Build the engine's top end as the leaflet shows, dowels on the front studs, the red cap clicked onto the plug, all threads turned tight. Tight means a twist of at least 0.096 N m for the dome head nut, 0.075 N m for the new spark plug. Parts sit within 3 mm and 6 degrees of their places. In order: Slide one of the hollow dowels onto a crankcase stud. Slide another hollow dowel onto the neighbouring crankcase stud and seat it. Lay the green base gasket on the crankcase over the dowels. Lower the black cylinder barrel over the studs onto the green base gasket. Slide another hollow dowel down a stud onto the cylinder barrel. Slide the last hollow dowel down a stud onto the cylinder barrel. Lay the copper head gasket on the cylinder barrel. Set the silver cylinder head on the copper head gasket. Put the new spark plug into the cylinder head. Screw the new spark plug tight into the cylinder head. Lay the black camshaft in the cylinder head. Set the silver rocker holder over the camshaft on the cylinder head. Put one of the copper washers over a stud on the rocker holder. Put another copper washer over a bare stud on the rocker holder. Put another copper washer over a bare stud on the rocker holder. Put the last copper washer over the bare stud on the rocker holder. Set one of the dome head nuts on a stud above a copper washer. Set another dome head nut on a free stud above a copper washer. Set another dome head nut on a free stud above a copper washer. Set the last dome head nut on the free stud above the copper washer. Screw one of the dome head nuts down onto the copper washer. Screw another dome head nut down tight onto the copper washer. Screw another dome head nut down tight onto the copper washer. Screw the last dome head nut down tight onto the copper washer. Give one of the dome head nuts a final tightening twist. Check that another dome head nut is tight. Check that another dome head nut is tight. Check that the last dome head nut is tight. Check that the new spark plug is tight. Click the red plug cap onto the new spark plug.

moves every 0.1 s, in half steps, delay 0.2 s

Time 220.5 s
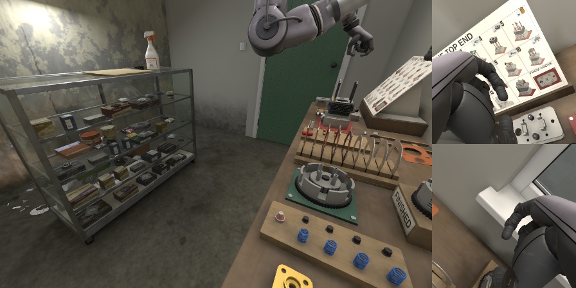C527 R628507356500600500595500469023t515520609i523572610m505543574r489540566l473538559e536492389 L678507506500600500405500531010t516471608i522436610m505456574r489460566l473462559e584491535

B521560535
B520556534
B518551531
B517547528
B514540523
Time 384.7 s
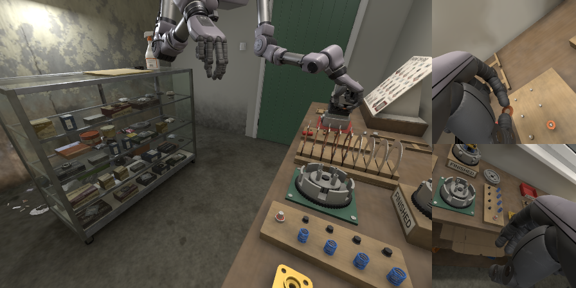C527 R498515383500600500555500417024t515527624i522566626m505566625r489541566l473538560e445500466 L634548433502600498413503549002t515468608i522445610m505456566r488459559l473461553e560497509

L526408557500482500500
L530418571500476500500
L534438585497468500500
L536460594497460500500
L537480600497454500500
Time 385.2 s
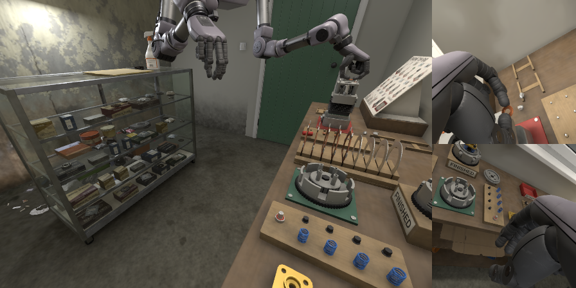C527 R498515383500600500555500417024t515527624i522566626m505566625r489541566l473538560e445500466 L639526447502600496406504534002t515468608i522445610m505456566r488459559l473461553e561498514

L537496597497452500500
L535506593498454499500
L531514579498460499500
L525524564498466499500
L518528551498474499500
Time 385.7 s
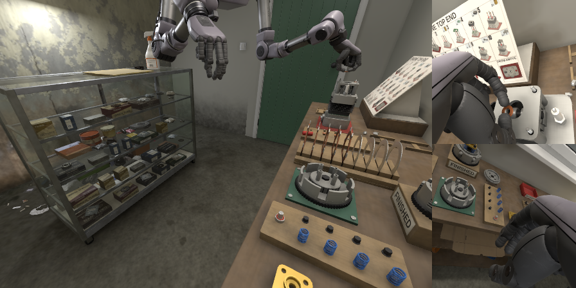C527 R498515383500600500555500417024t515527624i522566626m505566625r489541566l473538560e445500466 L649523474505600494401504490002t515468608i522445610m505456566r488459559l473461553e570501533

L512522533498484499500
L508514519500490500500
L504506508
hold
hold
